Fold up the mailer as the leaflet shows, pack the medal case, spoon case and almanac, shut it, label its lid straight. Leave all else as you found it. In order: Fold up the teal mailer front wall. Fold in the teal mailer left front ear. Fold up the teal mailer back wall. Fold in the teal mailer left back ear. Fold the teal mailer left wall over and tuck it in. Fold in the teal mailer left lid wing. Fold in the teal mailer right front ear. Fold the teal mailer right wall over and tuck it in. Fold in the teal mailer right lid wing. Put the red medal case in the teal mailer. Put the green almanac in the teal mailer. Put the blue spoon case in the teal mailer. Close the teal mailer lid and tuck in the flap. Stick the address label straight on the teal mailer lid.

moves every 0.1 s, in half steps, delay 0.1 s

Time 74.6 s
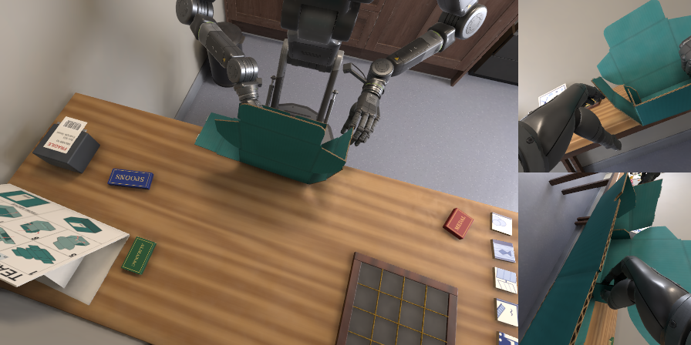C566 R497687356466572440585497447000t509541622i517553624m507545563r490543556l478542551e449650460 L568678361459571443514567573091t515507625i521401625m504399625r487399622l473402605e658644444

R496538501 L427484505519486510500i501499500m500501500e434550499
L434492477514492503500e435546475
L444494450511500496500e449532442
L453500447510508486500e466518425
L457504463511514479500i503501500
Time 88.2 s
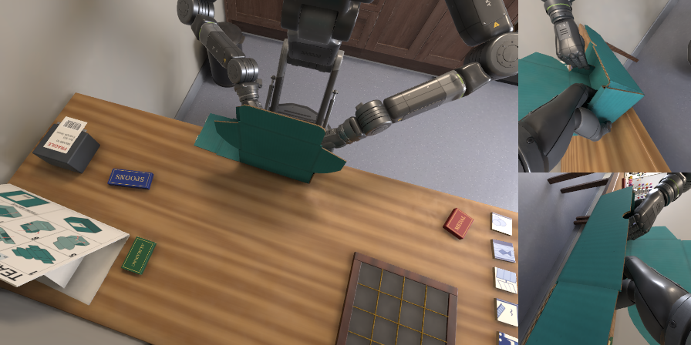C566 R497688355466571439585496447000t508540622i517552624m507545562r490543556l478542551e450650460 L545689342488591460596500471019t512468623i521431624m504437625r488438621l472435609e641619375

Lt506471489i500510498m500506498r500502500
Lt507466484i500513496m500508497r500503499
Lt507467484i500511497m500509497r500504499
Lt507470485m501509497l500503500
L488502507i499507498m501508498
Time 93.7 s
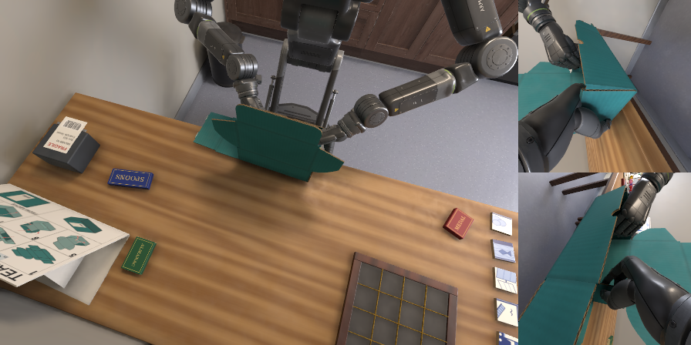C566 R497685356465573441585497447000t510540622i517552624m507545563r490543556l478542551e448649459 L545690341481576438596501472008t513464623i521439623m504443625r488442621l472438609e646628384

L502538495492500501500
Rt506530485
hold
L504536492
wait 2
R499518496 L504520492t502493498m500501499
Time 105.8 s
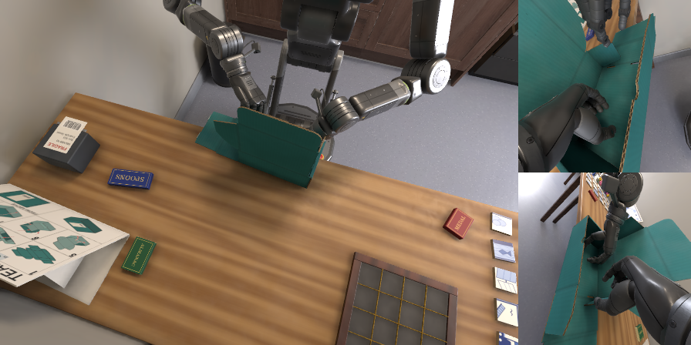C566 R497671368492594466571482432022t515521624i515573625m507544574r490540566l479539560e440642462 L528692348500600500595500531036t516480624i521430625m504429625r487427622l473425609e620647389

R483486506521512471500
R484486504519512472500t500498500i500502500
R485486505519512470500i500501500
R483488506519514470500t500498500i500502500
R482490509518518474500t500497500i500503500
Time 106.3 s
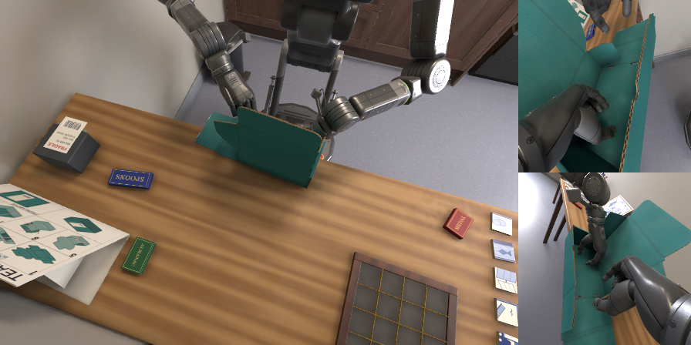C566 R493668370515597483558477422025t515520624i515575625m507544574r490540566l479539560e436639464 L528692347500600500595500531036t516480624i521430625m504429625r487427622l473425609e620647389

R484494508517522481500i500502500
R486498509511528494500t500493500i500506500
R488500509507534506500t500498500i500502500
R490502508504536511500t500494500i500506500
R490502508503536514500t501498500i500502500
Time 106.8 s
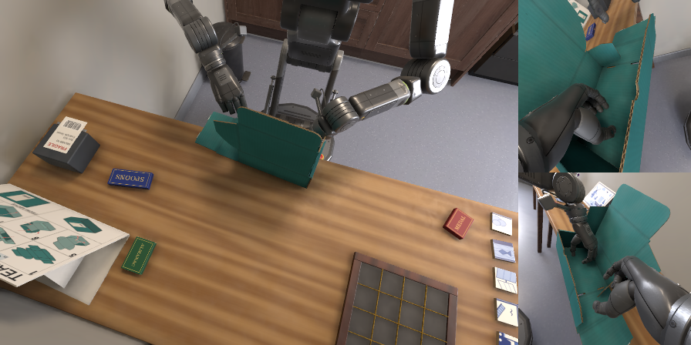C566 R490666374524596489536480409033t514514625i515580625m507544574r490540566l479539560e435638469 L528692348500600500595500531036t516481624i521430625m504429625r487427622l473425609e620647389

R490504508503536514500t501493500i500507500
R489504506503536514500t500498500i500502500
R489504506502534512500t500493500i500506500
R489502506502534512500t500497500i500502500
R491502505504532511500t500493500i500507500
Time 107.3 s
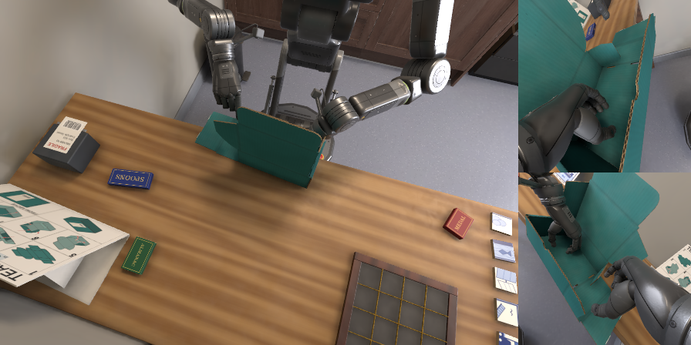C566 R486667376509599486507485401042t515508625i515586625m507544574r490540566l479539560e442645472 L528692348500600500595500531036t516480624i521430625m504429625r487427622l473425609e620647389

R492502503503528509500t500497500i500503500
R494502502503520508500t500492500i500507500
R496502501502512506500t500489499i500511499
Rt500487498i500513498 Lt500495500
Ri501508498
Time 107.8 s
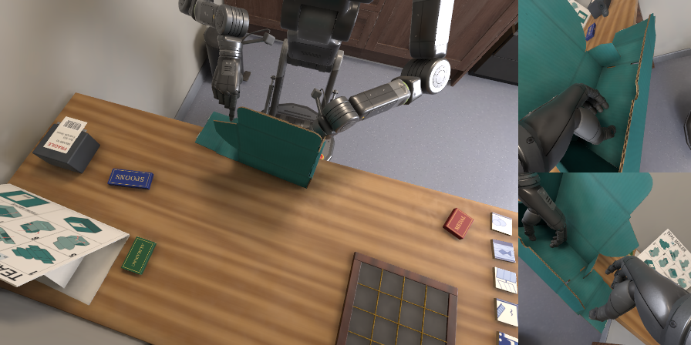C566 R484667378498599487486487402059t515497625i515597625m507544574r490540566l479539560e449650471 L528692348500600500595500531036t516480624i521430625m504429625r487427622l473425609e620647389

hold
hold
hold
hold
R497502492
hold
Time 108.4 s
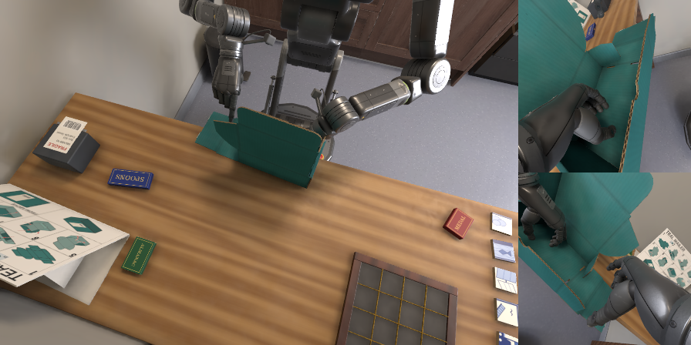C566 R484667378498599487486487402072t515488623i515605623m507544574r490540566l479539560e449650471 L528692348500600500595500531036t516480624i521430625m504429625r487427622l473425609e620647389

R498502494
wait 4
Rm500500501
R501500496i501500500m499501511r500500503l501499501
Ri504501500m498511532r499502527l501497513
Ri505501501m498541546r497527551l499509537
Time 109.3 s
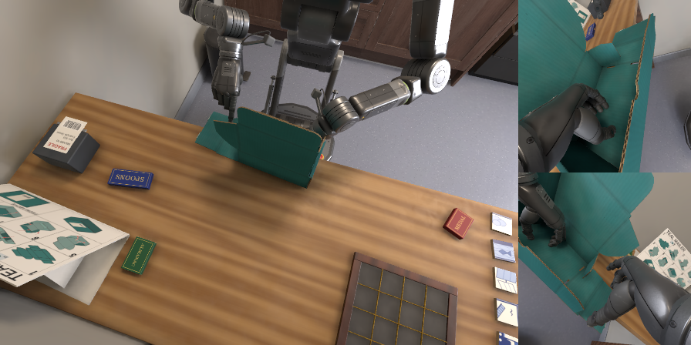C566 R484668377498599487486487402072t515488623i516605623m506544582r490540569l479538561e449650471 L528692348500600500595500531036t516480624i521430625m504429625r487427622l473425609e620647389

Rm499554537r496559548l493542546
Rm500543515r499557525l492562527
Rm500522500r501532505l495549504
Rm500512499r501514498l499526493
Rr500509498
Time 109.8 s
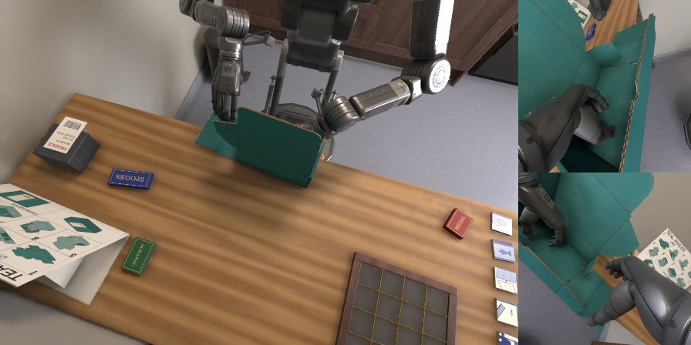C566 R484668377498599487486487402096t515488623i521606624m504601625r488599623l472597606e449651471 L528692348500600500595500531036t516480624i521430625m504429625r487427622l473425609e620647389

Rl500505497
Rr500503500
hold
hold
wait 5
R501522496500510500500 L503526501
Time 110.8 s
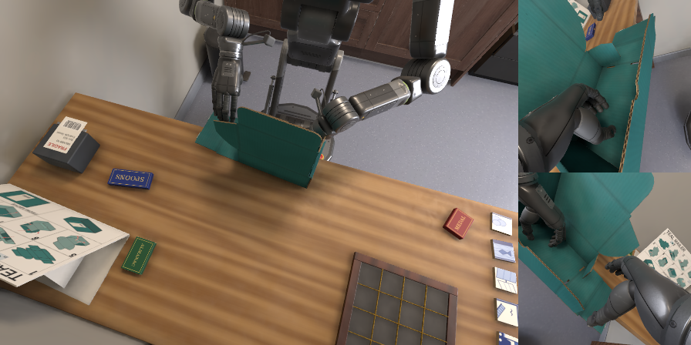C566 R484668377498599487486487402096t515488623i521606624m504606625r488607622l473601604e449651471 L528692348500600500595500531036t516480624i521430625m504429625r487427622l473425609e620647389

R502546495500522500500 L503530501
R505566496500530500500
R503570490500532500500
R497558474500526500500
R491536457500516500500
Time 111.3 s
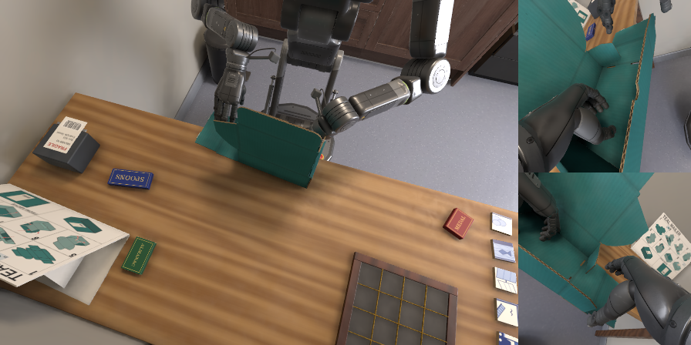C566 R484679377496599487468487406096t515488623i521606624m504607625r488607622l473601604e459656473 L528692347500600500595500531036t516481624i521430625m504429625r487427622l473425609e619647389

R494514449
R502504452t500502501i500498501m500498500r500498500l499502499
R514500463t501501501i500499500m500499500r500499500l499503499
R522500473t502504502i500497501m500497500r500497500l499501500 Lt500494499
R523500481501502502500t502504501
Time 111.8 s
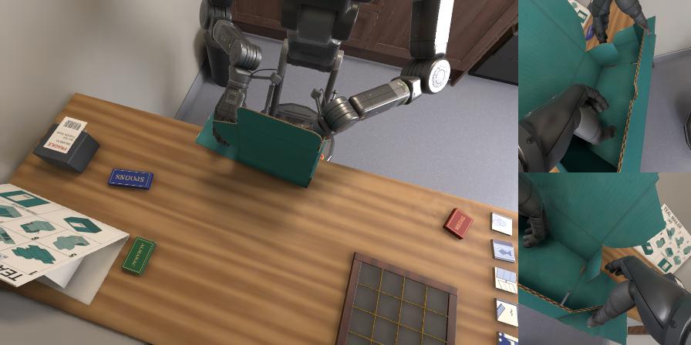C566 R484684367495599488462487409096t514488623i521605625m504605625r488606622l472603603e465659465 L528692347500600500595500531036t516481624i521430625m504429625r487427622l473425609e619647389

R519500487t502501500i500499500m500497500
R514500491t501504501i500502499m500499500r500495500l500497502 Lt500491499i500501500
R514502491t501510502i500499500m500498500 Lt500489499i500502500m500501500
R514502491t501521504i500495501m500496501 Lt500488499i500503500
R516502490t502532502i500488502m500491501r500498500l501498501
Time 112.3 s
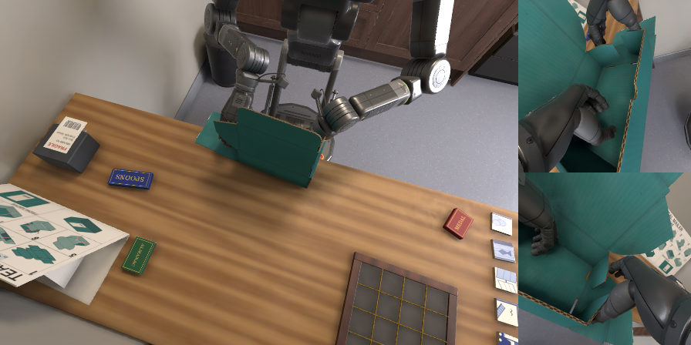C566 R489684364494599488461486409090t514495625i520597627m504602625r488600622l472599605e469660461 L528692347500600500595500530036t516481624i521430625m504430625r487427622l473425609e620647389

R516500490500500500500t502535498i500487501m500490500r500498500 Lt500489499i500502500
R519500489t502526497i500491501 Lt500491499m500499500
R524500485t502518493i500491497m500488499r500496500l500497501 Lt500492499i500501500
R530500483t502505496i501497497m500491499 Lt499493500
R534500481t501492500i501504498m500497500 Lm500499500
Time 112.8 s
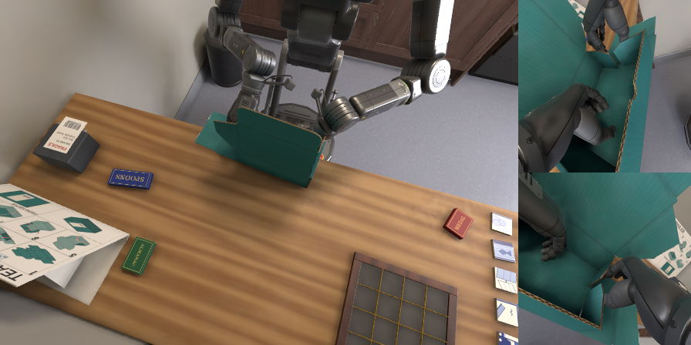C566 R494684362494599487461486409031t515537624i520576629m504589625r488596622l473596606e473661459 L528692347500600500595500531036t516481624i521430625m504430625r487427622l473425609e620647389

R534502483t500487502i501499498m500492500r499485500l500489503e520500478
R534502483t499480503i501502499m500495501l500487502e507496472
R534502483i500500499m500494500r500487500l500487501e497492469
R531500485t500481501i500508500m500503500r501500500l500499500e497492469
R522500485t501479499i500514499m500510500r500509500l500509500e499494475
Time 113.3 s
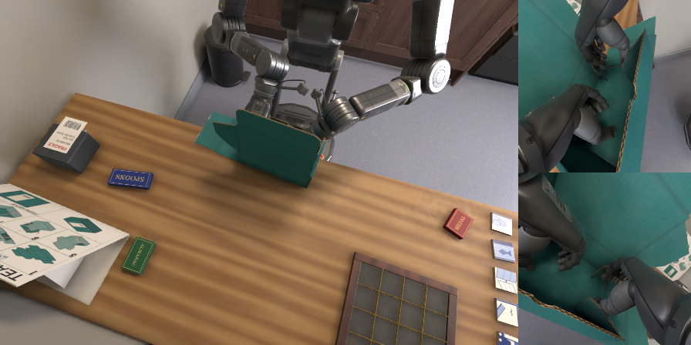C566 R503684358494599487461486409042t514520624i521576626m504578626r487580622l472581609e476661452 L528692347500600500595500531036t516481624i521430625m504429625r487427622l473425609e619647389

R512502491t501475497i501521498m500513500r500515500l501512499e500498487
Rt501474496i500519499m500520499r500516499l501511497
Rt501480496i500514499r500511499l500509496
Rt501486497i500509499m500507500
Rt502492498i500500501m500503500r500502500
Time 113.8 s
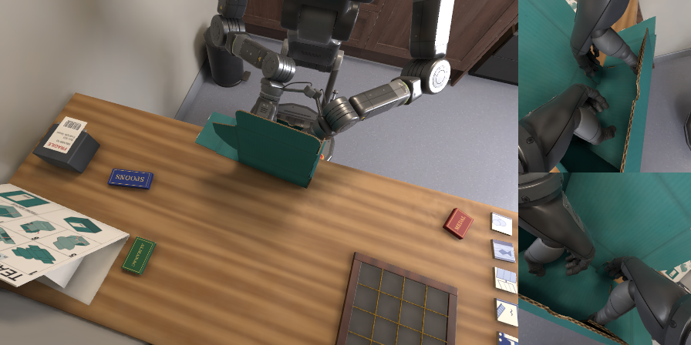C566 R506684357494599487461486409096t515488622i521602624m504598625r488598621l473595607e476660449 L528692347500600500595500531036t516481624i521430625m504429625r487427622l473425609e619647389

Rt501494498i500496501
Rt501496499
R497500499t500507502i500496501m500499500
R484500504t500514503i500495501m500497500
R467500510t500517503i500494501m500496500
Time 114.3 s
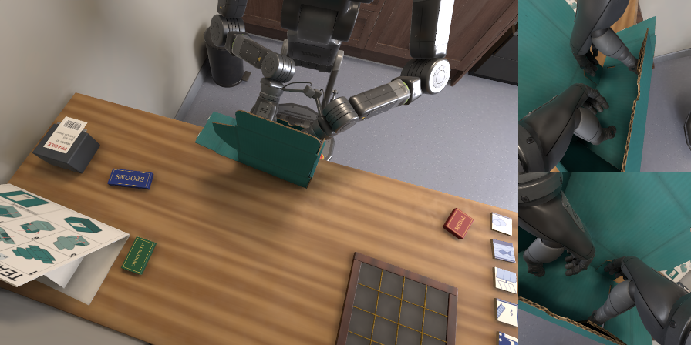C566 R506684357494599487461486409096t515488623i521599625m504600625r487600621l473597606e476660449 L528692347500600500595500531036t516481624i521430625m504429625r487427622l473425609e619647389

R449500517t500518502i500493501m500496500
R436500523t500509501i500496501m500499500
R433500531496498501500t500500499i500500501m500501500
R433500539491496503500t500494499i500503499m500502500
R431498557481494507500t500486497i500507498m500504500e429474596
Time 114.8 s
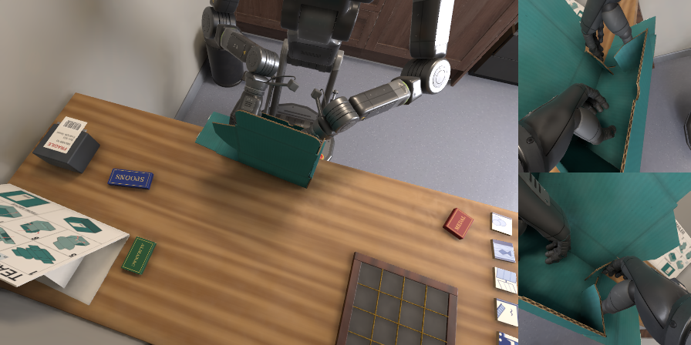C566 R494684362494599486462485409070t515509627i521592627m504595625r487600621l473598606e466659457 L528692347500600500595500531036t516481624i521430625m504429625r487427622l473425609e620647389

R433500573472492510500t500488498
R448514585466490512500
R465532590464492513500
R480544586466494510500
R488550583467494510500r500499500e551474633
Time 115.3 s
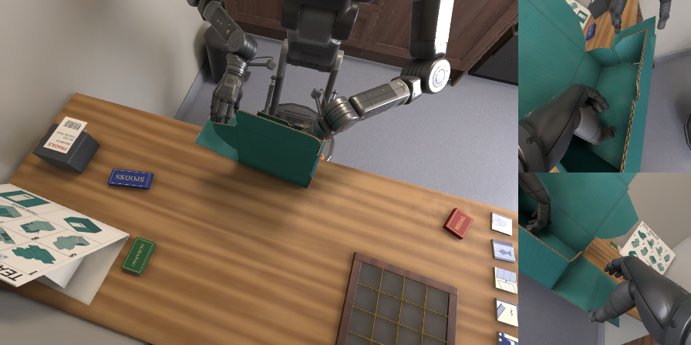C566 R479686381487591462470459414089t515495624i521599625m504599625r487600621l473598606e453650489 L528692347500600500595500531036t516481624i521430625m504429625r487427622l473425609e620647389

R490552578470494511500e568480616
R493552573474496510500e541476579
R492552567476496509500e499474537
R490560548479496506500e482488502
R489572528482496504500
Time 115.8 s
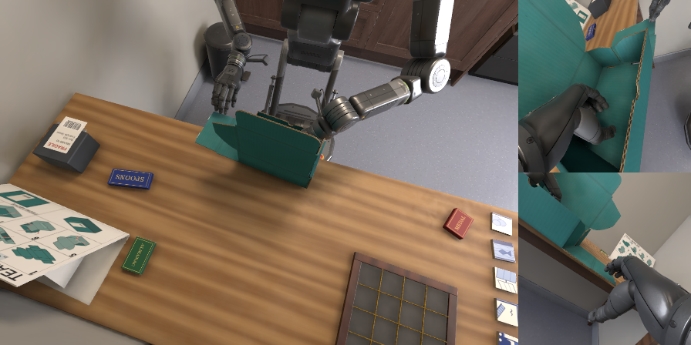C566 R476698401482577439479436426089t515495624i521599625m504599625r488599621l473598606e461643513 L528692347500600500595500531036t516481624i521430625m504429625r487427622l473425609e619647389

R489574498
R489566474496500501500
R484538457 Lt500494499i500499500
R480504452501500497500
R484464463501500496500
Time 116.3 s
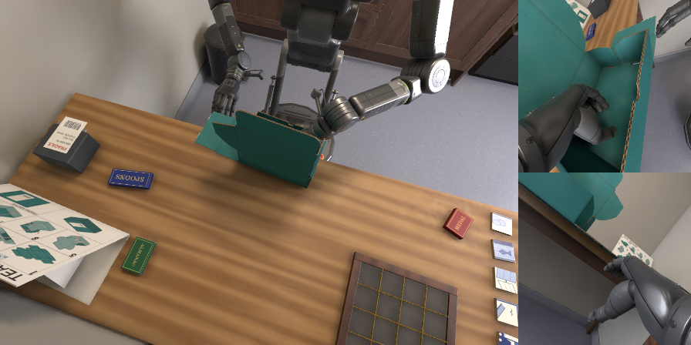C566 R473714400481571432482429432089t515495624i521599625m504599625r488599621l473598606e461648504 L528692347500600500595500531036t516481624i521430625m504429625r487427622l473425609e619647389

R492436479501500496500 Lt500491499i500501500m500501500
R497422491499500496500 Lt500488499i500503500
R499420492498500494500m499500500 Lt500487499
R511426490499502492500 Lm500501500
R526428484498502490500 Lt500489499
